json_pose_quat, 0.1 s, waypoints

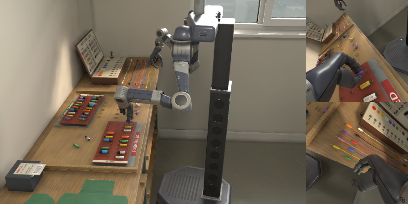R 343 -378 135, -43 0 -90, 90 0 -43, 20, tips 15 30 124, 24 64 125, 6 64 125, -10 40 66, -21 39 59. L 345 314 71, 0 -1 -100, -18 98 -1, 9, tips 15 -34 124, 24 -58 126, 6 -58 125, -10 -41 59, -22 -40 54. Base. Camera -183 1812 965, 23 -87 -44, -97 -25 -1
{"right": {"position": [0.343, -0.378, 0.135], "rotation": [0.155, -0.689, -0.691, 0.154], "gripper": 0.020, "thumb": [0.015, 0.030, 0.124], "index": [0.024, 0.064, 0.125], "middle": [0.006, 0.064, 0.125], "ring": [-0.010, 0.040, 0.066], "little": [-0.021, 0.039, 0.059]}, "left": {"position": [0.345, 0.314, 0.071], "rotation": [0.000, -0.092, 0.996, -0.004], "gripper": 0.009, "thumb": [0.015, -0.034, 0.124], "index": [0.024, -0.058, 0.126], "middle": [0.006, -0.058, 0.125], "ring": [-0.010, -0.041, 0.059], "little": [-0.022, -0.040, 0.054]}, "base": [0.000, 0.000, 0.000]}

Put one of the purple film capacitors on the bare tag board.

{"right": {"position": [0.343, -0.379, 0.134], "rotation": [0.150, -0.686, -0.696, 0.153], "thumb": [0.015, 0.029, 0.124], "index": [0.024, 0.065, 0.125], "middle": [0.006, 0.066, 0.126], "ring": [-0.010, 0.040, 0.065]}, "left": {"position": [0.346, 0.310, 0.063], "gripper": 0.000, "thumb": [0.015, -0.039, 0.123], "index": [0.023, -0.055, 0.124], "middle": [0.006, -0.057, 0.124], "little": [-0.021, -0.040, 0.054]}, "base": [0.000, 0.000, -0.001]}
